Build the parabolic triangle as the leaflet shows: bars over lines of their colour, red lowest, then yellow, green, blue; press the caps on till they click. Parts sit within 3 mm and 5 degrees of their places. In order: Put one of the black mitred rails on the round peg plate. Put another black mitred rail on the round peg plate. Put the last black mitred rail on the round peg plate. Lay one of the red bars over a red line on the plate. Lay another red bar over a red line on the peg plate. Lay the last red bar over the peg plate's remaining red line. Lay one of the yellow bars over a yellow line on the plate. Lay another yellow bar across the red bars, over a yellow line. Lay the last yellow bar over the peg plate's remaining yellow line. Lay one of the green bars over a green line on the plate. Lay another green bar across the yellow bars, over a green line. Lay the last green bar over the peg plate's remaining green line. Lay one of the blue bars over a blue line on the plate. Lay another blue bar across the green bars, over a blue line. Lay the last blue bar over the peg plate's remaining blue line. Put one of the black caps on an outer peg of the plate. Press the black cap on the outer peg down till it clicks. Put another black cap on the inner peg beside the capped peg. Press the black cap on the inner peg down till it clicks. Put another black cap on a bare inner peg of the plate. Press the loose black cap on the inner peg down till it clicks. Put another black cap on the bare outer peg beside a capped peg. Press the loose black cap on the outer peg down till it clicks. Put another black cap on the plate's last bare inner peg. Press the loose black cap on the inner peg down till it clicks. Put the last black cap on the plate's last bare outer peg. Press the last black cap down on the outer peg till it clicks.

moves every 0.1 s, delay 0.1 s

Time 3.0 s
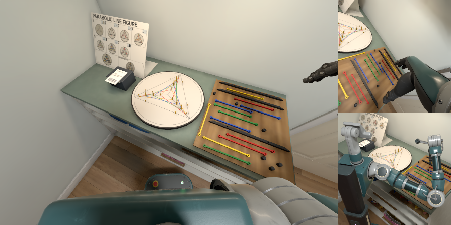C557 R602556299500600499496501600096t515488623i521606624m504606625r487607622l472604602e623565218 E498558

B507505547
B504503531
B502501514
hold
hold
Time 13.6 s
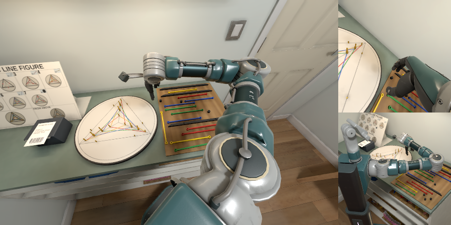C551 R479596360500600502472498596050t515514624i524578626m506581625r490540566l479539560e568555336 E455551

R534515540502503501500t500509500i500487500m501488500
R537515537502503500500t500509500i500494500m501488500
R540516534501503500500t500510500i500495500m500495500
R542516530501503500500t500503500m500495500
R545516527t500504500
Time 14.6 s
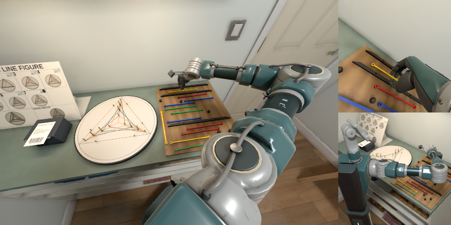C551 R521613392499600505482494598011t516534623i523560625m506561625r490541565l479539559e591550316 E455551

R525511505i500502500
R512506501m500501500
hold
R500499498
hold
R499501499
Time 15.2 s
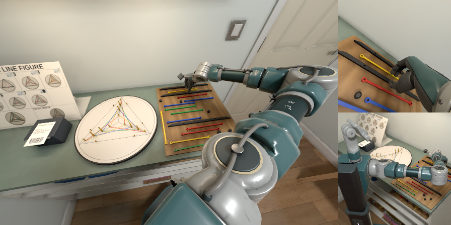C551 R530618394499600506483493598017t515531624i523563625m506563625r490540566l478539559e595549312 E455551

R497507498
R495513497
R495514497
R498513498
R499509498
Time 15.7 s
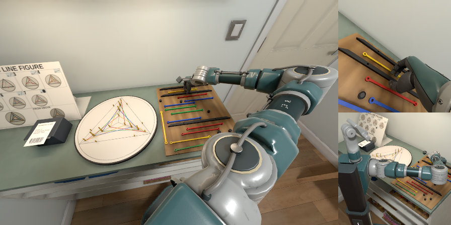C551 R529623394499600506483494598017t515531624i523563625m506563625r490540566l478539559e594550313 E455551

R500506498
R500503499
hold
hold
Rt500503500i500497500m500497500
Rt500504499i500498499m500498499
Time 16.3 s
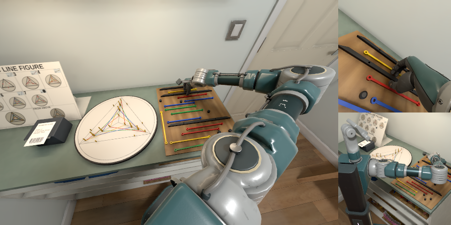C551 R529625394499600506483493598017t515531624i523563625m506563625r490540566l478539559e593550314 E455551

Rt501518494i499492497m500491496r500500498l501500498
R500500499t503532486i498485494m499485493r500500497
Rt505538479i497480492m499481490l501500497
Rt505536480r500500497
Rr500500497l500500498
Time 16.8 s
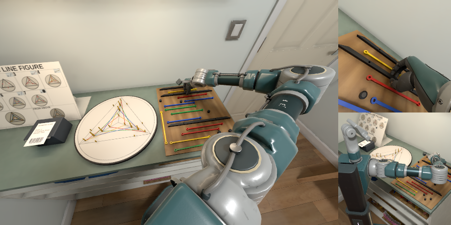C551 R529625394499600506483494598006t515538623i524559624m504559624r490540564l479539557e593550314 E455551

Rl500500498
Rt505533482i497483492m505485492r500500497l500500498
Rt504522489i497486494m505483490l500501498
Rt502517492i497488495m503485491r500500497l500501498
Rt501515493i497489495m498488493l502498500
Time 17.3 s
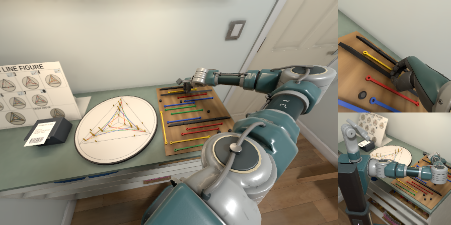C551 R529624394499600507483493598000t516543621i524557624m507559625r491540560l479540554e593550314 E455551

Rt501516493m499488494
Rt502516493
hold
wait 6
R499500498
R500498498
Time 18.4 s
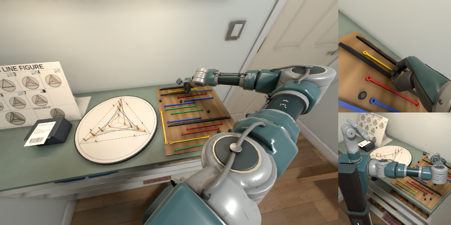C551 R529624394499600507483493598000t515543621i523557624m506559625r491540558l480538554e593550314 E455551

R500493498
R500488498
R499485498
R499485498
R499486499
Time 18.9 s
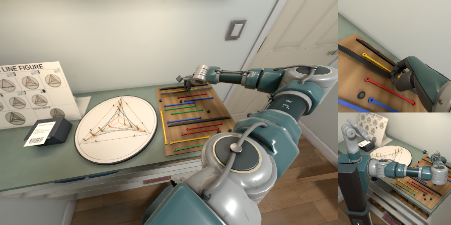C551 R529620394499600506483493598000t515543621i523557624m507559625r491540558l480538554e594550313 E455551

R499488499
R500492499
hold
hold
hold
R500504498505500501500
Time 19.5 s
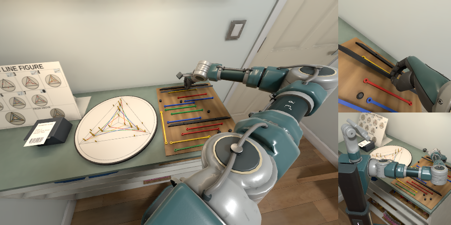C551 R529616394499600506483493598000t515543621i523557624m507559625r491540558l480538554e595549312 E455551

R500509497509500502500
R501513495512500502500
R500513495512500502500
R500512496509500502500
R500510497506500502500
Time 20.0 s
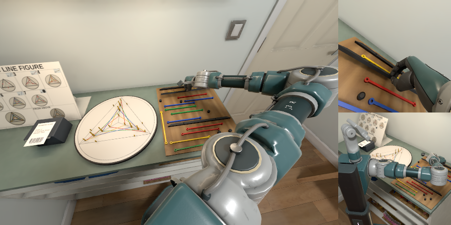C551 R529621393496598521484479596000t515543621i523557624m507559625r491540558l480538554e596549310 E455551

R499508498
R499506498
hold
hold
hold
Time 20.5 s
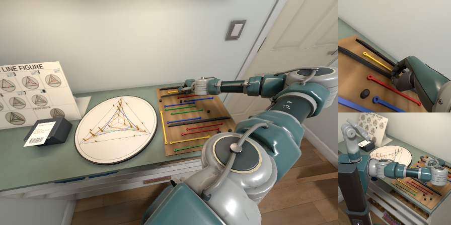C551 R529625393494596526484473595000t515543621i523557624m507559625r491540558l480538554e596549311 E455551

Rt501508497i499495498m500494497l499500500
Rt500499500i499500500m500499500l500500501
R500499499i500501500m500501500l501500500
Rt500499500i500502500m500502500l501500500
Rt500498500i501503500m500503500
hold
Ri500501500
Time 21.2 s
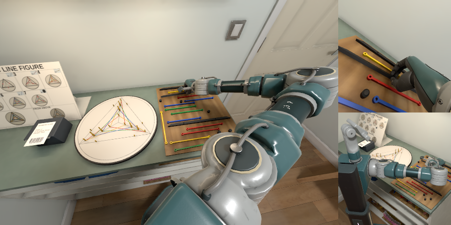C551 R529624393494596526484473595004t515541621i523559624m507561625r491540558l480538554e596549311 E455551

Rt500499500i500499500
R500498499i500498500
hold
R500496499500500499500
R499493500497500499500
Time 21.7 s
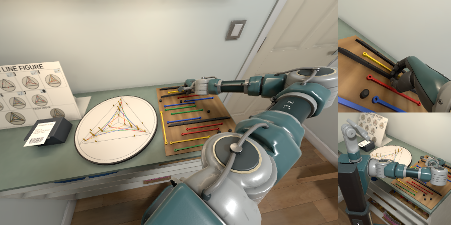C551 R529624393494596526484474595006t515539621i524559624m507563625r491540558l480538554e596549311 E455551

R499490501494500499500
R500488501490500498500t500497501i500501501r500500502l500500501
R500487501488500498500t500495502i500503501r500500504l500500503
R499488501489500498500t500494502i500503501r500499504
R498492500492500499500t500495502i500503501r499501504l500501504
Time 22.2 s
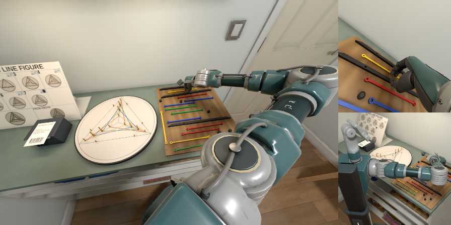C551 R529620393497599514484486598009t515537622i524559625m507563625r491540560l479538555e595548311 E455551

R499496499496500499500t500496501r499501504
hold
Rr500500502
R500499499l500500501
Rr500500501
R500500499500499500500
R500507498500496500500
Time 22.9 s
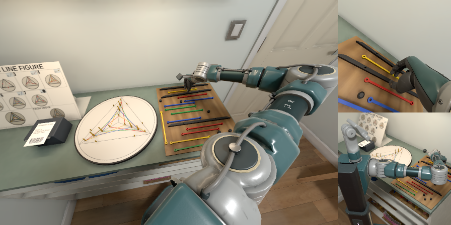C551 R529618393499600506483494598016t515531624i524562626m507563625r490540565l479538560e594549313 E455551

R500514498500494500500
R500516498
R500513499500498500500
R500509499
R499506499
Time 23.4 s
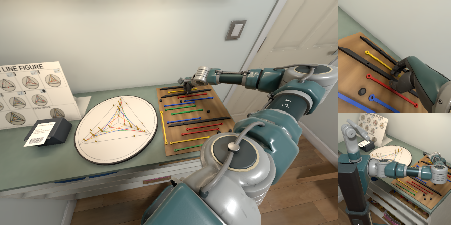C551 R529624393498600506477494597016t515531624i524562626m507563625r490541566l479539560e594549313 E455551

hold
R500501498
hold
Rt501499501
Rt501501501i500496500m500497500
Rt501503501m500495500
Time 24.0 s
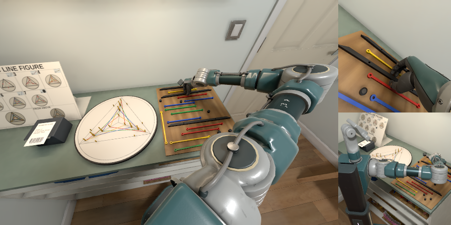C551 R529625393498600506477494597016t514532624i524562626m507562625r490541566l479539560e593549314 E455551

Rt501501500i500498500m500499500
Rt501509497i499495498m499496498r500500499l500501499
Rt500503500i500499500m500499500r500499500l500501500
Rt501506499i500497499m500497499
Rt501512497i499494498m500495498r500500498l501500498
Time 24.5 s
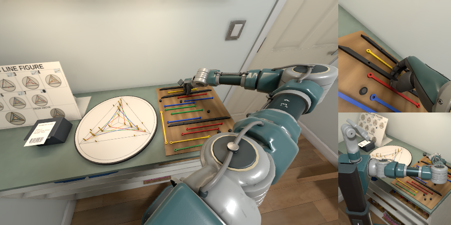C551 R529625393498600506477494597010t515534624i524559626m506559625r490540566l478539559e593549314 E455551

Rt502519493i498490496m499491496r500500497
Rt502516494i499492497m499494497r500500497
Rt502515495i499493498r500500498l501499497
Rm500494498
hold
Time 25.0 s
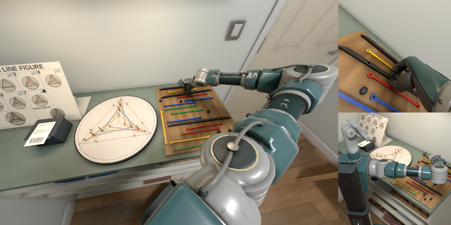C551 R529625393498600505477494597007t515535624i524557625m506557624r490540562l479539556e593549314 E455551

hold
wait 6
R500498499
R500496499
R499491499
R499487499
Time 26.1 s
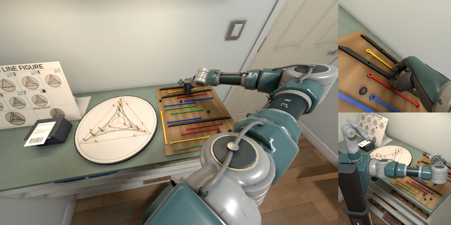C551 R529625393498600505477494597007t515535624i524557625m507557625r490540562l479538555e594549313 E455551

R499485499
R500485498
R500486498e504503496
R500488498e502502497
R500493499e501501499
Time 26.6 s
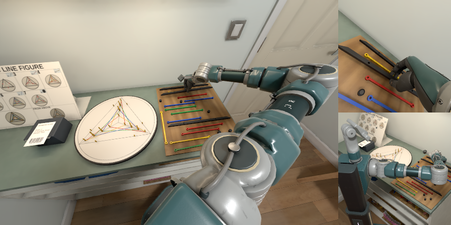C551 R529619393498600506477494597007t515535624i524557625m507557625r490540562l479538555e595549312 E455551

hold
hold
hold
R492494496
R482489493
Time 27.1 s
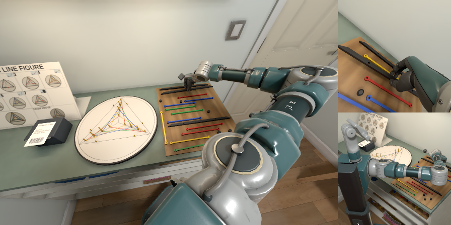C551 R529617393498600506477494597007t515535624i524557625m507557625r490540562l479538555e595549311 E455551

R468484489
R458481485500501500500
R453482482
R453486480500501500500
R455489479
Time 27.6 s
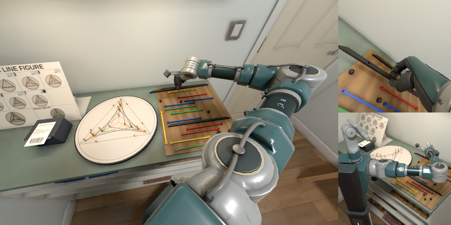C551 R511609387498600506478494597007t515535624i524557625m507557625r490540562l479538555e590551317 E455551

R455490477
R456490475500501500500
R456491474
R458492473
R459493471
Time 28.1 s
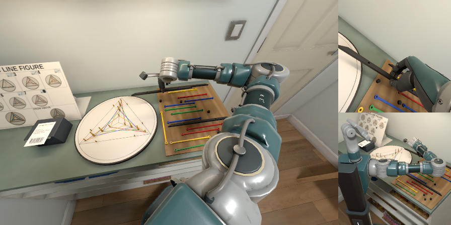C551 R488605375498600506479494598007t515535624i524557625m507557625r490540562l479538555e578555329 E455551

R460493469500501499500e465505521
R461494467e461502520
R462496466e461503518
R464499464499501500500e459508515
R465500463e457509513
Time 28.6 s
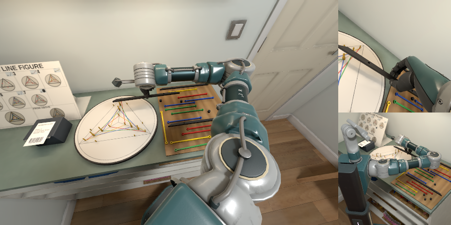C551 R469601359499600506480494598007t515535624i524557625m507557625r490540562l479538555e559557340 E455551

R466501462e457505511
R468503461
R470502460
R471502458500501500500e451506503
R472503457e451494502
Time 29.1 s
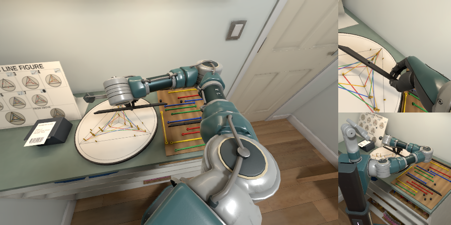C551 R452603340499600505481495598007t515535624i524557625m507557625r490540562l479538555e536562345 E455551

R473505456e451482500
R475507456e450477496
R477513456e449477493
R479520458499501499500
R485524468
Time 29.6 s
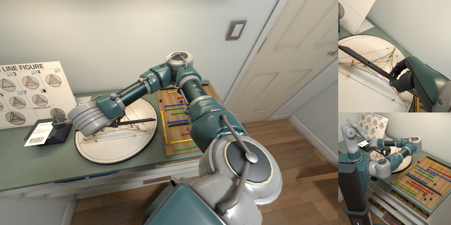C551 R440608318500600505482495598007t515535624i524557625m507557625r490540562l479538555e510554344 E455551

R491523478
R496514489500500501500
R498506494
hold
hold
